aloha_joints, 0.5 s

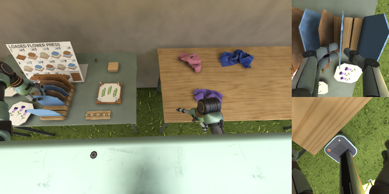R joints -21 14 121 13 -99 139, 301 -284 95, 0 -1 -100, -67 -74 1, 126, tips 0 -98 130, 12 96 133, -12 96 132. L joints 23 49 57 44 -89 -25, 460 626 166, 0 0 -100, -100 1 0, 13, tips 0 16 146, 12 -13 146, -12 -13 146. Torso joints 862. Base. Camera 116 -2 803, 45 -1 -89, -3 -100 0
[0.393, 0.848, 0.993, 0.768, -1.556, -0.436, 0.10, 0.000, 0.016, 0.146, 0.012, -0.013, 0.146, -0.012, -0.013, 0.146, -0.375, 0.247, 2.111, 0.225, -1.722, 2.428, 1.00, 0.000, -0.098, 0.130, 0.012, 0.096, 0.133, -0.012, 0.096, 0.132, 0.862, 0.000, 0.000, 0.000]

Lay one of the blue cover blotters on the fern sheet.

[0.397, 0.841, 0.986, 0.758, -1.553, -0.438, 0.12, 0.000, 0.016, 0.146, 0.012, -0.016, 0.146, -0.012, -0.015, 0.146, -0.373, 0.246, 2.110, 0.224, -1.723, 2.427, 1.00, 0.000, -0.097, 0.130, 0.012, 0.097, 0.132, -0.012, 0.097, 0.132, 0.862, 0.000, 0.000, 0.000]
